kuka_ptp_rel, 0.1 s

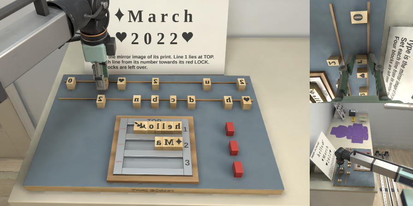R joints -65 89 161 161 0 -89 64, 380 708 51, 0 0 -100, -1 100 0, 36. Torso joints 606. Camera 551 103 584, -3 70 -72, 100 4 -1

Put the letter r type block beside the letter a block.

GRIP(18.1)
